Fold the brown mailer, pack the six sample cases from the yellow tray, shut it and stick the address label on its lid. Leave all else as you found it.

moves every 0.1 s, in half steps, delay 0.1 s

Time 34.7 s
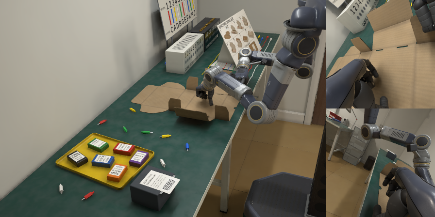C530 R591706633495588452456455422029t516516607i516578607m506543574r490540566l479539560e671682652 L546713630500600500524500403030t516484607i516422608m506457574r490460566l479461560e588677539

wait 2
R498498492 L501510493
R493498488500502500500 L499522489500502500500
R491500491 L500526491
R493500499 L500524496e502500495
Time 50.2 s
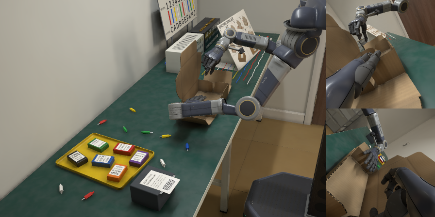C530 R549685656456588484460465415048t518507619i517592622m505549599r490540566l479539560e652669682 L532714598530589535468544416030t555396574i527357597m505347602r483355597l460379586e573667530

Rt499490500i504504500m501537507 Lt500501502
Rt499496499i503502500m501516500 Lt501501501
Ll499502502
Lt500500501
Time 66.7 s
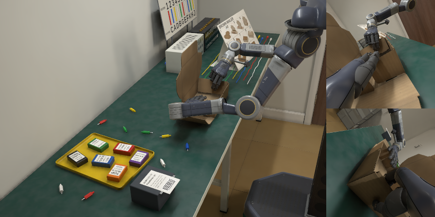C530 R558705657456589491466474410016t516530623i523563625m506561623r490543558l478540555e661674675 L532714598530589535469544416028t551395574i527357597m505347602r483355597l460378585e572666530

Rt501520493i499491497r500499501 Ll500501501
Rt501521492m500493497
R500530496495498498500t502522492i499491497l500501499
R500530496493496499500t502523492r500499500
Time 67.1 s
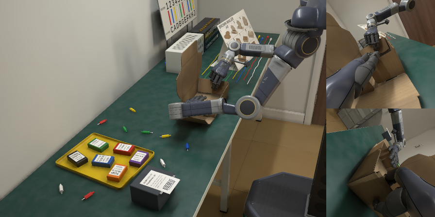C530 R558705657456589491466474410015t516530623i523562624m506560623r490543557l479540554e661674675 L532714598531589535469544416028t551395574i527357597m505347602r483355597l460378586e572666530

R500534496t501520494i499493498m499495498r500499499l500501498
R500536496t501518494i499494498m500496498r500499499
R500540496495500496500t501517495m500497499r500499499
R500542496t501516496i499495499
Rt501515496
Ri499496499m500498499 Ll500500502
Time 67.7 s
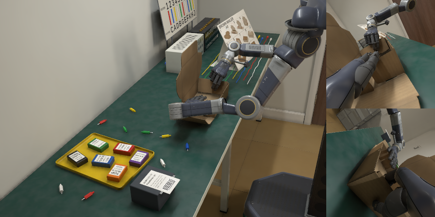C530 R558705657455589489467472410016t516529623i523561624m506560623r489545557l478541552e660674675 L533714598531589535469544416028t550395574i527357597m505347602r483355597l460378586e572666530

Rt501515496
Rt501514496l500501499
Ll500502502
R501546497 Ll500502503
R501550497
hold
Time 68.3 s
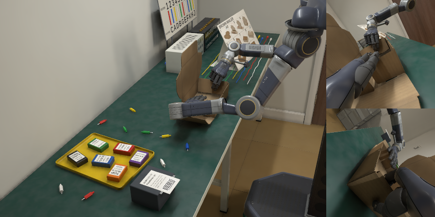C530 R558706657455589489467472410017t516529623i523561624m506560623r489544557l478542551e660674675 L533714598530589535468544416029t550395575i527357597m505347602r483355597l460376584e572666530

Lt501500501l500503504
Ll500504505
Lt500500501
Rt500514497 Lt499500500l500505505
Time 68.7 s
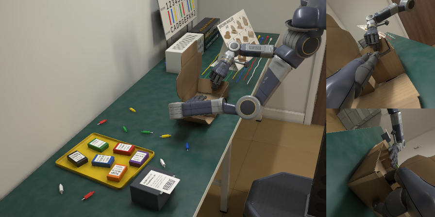C530 R558706657455589489467472410017t516529623i523561624m507560623r489544557l478542551e660674675 L533714598530589535468544416028t551395575i527357597m505347602r483355597l460377585e572666530

Lt500501500l500505505
Rt501518495i499495498m499497499 Lt501500500l500503503
R501548497497500495500t502529489i498489496m499491496l501499501 Lt502501500l500501500
R501546497501502493500t503535485i498485495m499488495 Lt501501500l500499499
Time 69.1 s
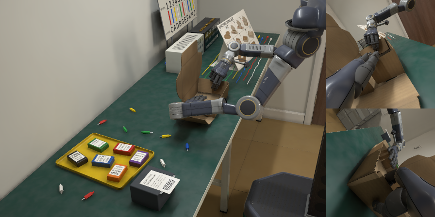C530 R558706657455589489467473410016t516529623i523561624m506560623r489544557l478542551e660674675 L533714598530589535468544416028t551395574i527357597m505347602r483355597l460379587e572666530

R500546496506504490500i498486495l501500500 Lt501501500l500499499
R499546494509506488500 Lt501501501l500500501
R499546494508504489500t504534485 Ll500501501
R499546494507504492500
